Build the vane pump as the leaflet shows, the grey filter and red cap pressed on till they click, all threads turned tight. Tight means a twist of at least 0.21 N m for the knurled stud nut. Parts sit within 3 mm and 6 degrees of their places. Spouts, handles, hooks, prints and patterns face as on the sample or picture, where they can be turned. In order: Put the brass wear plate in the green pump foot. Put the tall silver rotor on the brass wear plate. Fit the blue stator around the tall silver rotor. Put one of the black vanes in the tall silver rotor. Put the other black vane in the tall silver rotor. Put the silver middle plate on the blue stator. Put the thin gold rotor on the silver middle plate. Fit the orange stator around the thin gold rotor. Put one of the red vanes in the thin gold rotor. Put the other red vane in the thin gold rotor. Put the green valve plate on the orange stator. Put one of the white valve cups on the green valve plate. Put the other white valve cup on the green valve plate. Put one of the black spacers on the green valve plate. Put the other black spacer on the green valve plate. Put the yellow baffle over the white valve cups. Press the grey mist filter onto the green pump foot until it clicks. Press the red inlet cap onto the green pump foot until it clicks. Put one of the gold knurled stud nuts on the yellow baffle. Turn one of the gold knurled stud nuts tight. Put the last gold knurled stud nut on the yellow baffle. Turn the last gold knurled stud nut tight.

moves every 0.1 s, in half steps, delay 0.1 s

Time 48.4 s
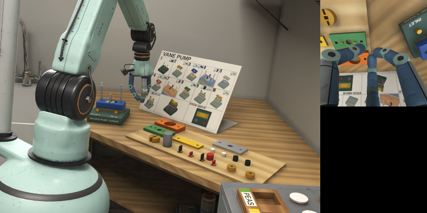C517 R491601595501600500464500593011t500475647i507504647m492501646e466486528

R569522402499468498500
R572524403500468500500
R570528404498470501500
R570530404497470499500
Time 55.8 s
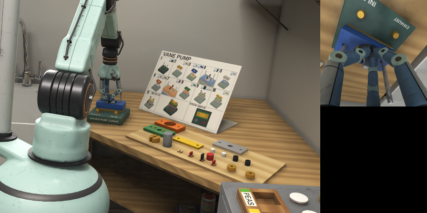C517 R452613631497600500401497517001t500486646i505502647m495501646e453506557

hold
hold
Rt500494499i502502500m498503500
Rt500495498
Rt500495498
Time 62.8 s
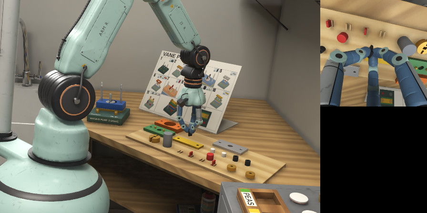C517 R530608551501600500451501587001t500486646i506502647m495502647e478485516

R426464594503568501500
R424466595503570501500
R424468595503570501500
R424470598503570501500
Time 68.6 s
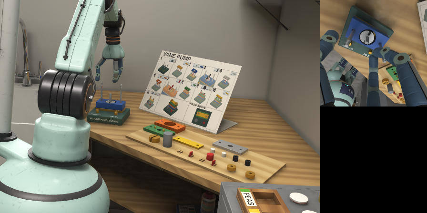C517 R457591637506600498599494484044t500427647i508504647m493504647e452504556

R581482455498478501500
R603496442498474501500
R610504438498474501500
R613510435498472501500
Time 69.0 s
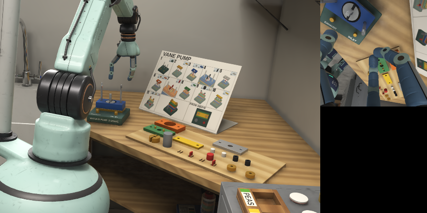C517 R479588626505600499600495503045t500426647i508504647m493504647e461497546

R610514435497472499500
R613518435499472498500
R612520436500472500500
R609522436498472501500
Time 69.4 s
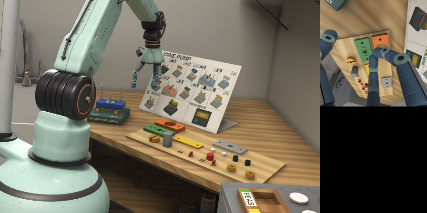C517 R504592612504600500597496524045t500426647i508504647m493504647e470494539

R612522436497470499500
R608524439497470499500
R610528438498472501500
R610530438500472500500
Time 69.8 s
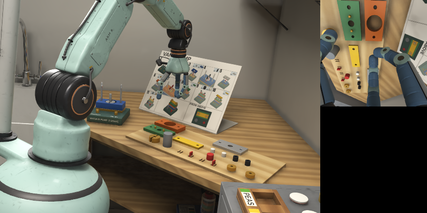C517 R525596600503600499590498542045t500426647i508504647m493504647e478495536

R608532439500472500500
R608534439498472501500
R607536440498472501500
R607542440500474500500
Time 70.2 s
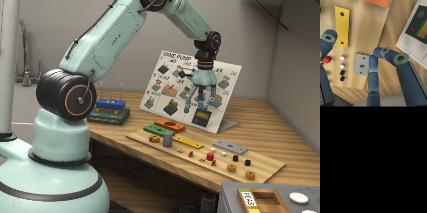C517 R552605586501600500578499563045t500426647i508504647m493504647e493503534

R604546439500474500500
R597550444500474500500
R587554451500478500500
R560552464499484498500
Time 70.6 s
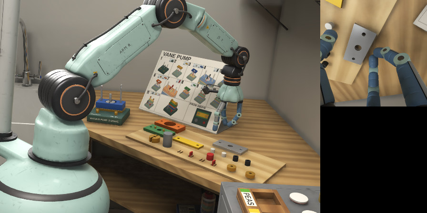C517 R571614575500600500566500575045t500426647i508504647m493504647e504512532

R533544480499492498500
R513524494
hold
R498500501
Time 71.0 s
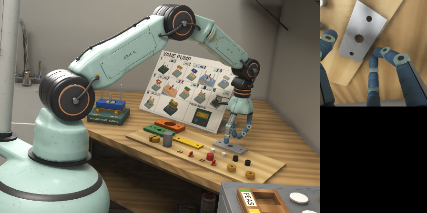C517 R578622571500600500562500578045t500426647i508504647m493504647e511520531

hold
hold
hold
R500514500500498500500
R500526500
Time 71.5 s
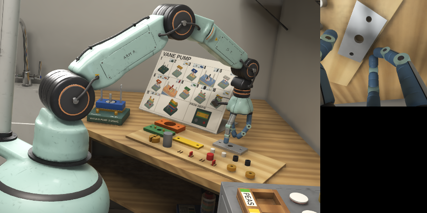C517 R578621572500600500562500578045t500426647i508504647m493504647e511520531

R500530500
R500528500
R498526501
R500520500
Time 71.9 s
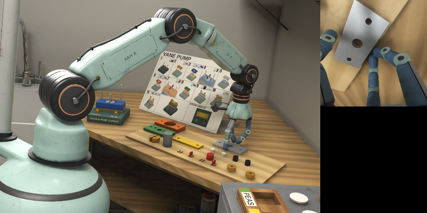C517 R578627571500600500562500579045t500426647i508504647m493504647e513523532

R500512500
Ri499501500
Ri499502500m501501500
Ri498503500m502502500
Rt500512500i496499500m504499500
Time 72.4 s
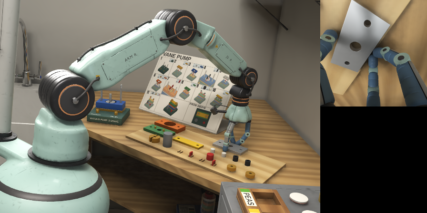C517 R578629572500600500562500579044t500426647i507503646m493503646e513524532

Rt500516500
Rt500512500
Rt500516501i488493492m512493492
Rt500527500i477487481m524486481
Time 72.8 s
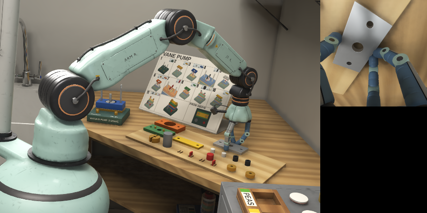C517 R578629572501600500562499579037t500434646i506504647m494504647e513523532

Rt500536497i469482470m531482470
Ri470483472m530483472
Rt500535497i471483473
Rt500535497m529483473
hold
R500502500
R498484501
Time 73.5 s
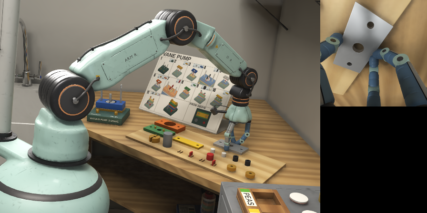C517 R578629572500600500562500579034t500436646i505504646m495504646e513524532

R490458507
R464432522500496500500
R435424537500492500500
R412428552500490500500
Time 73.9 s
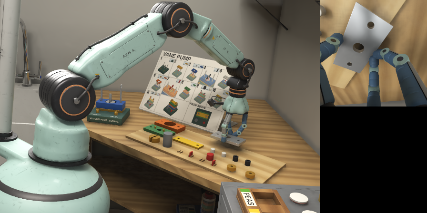C517 R570618576501600500559499581035t500436646i505504646m495504646e506514532

R402440559498488501500
R396450563498488501500
R392454566499488503500
R391458567499486503500
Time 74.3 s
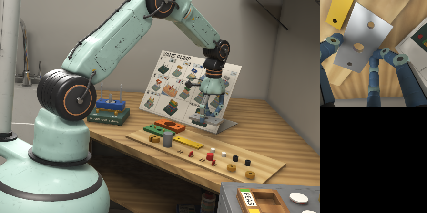C517 R551608587501600500553499585035t500436646i505504646m495504646e495505534

R391460567498486501500
R390464565498488501500
R388466566499488503500
R389470568499486503500
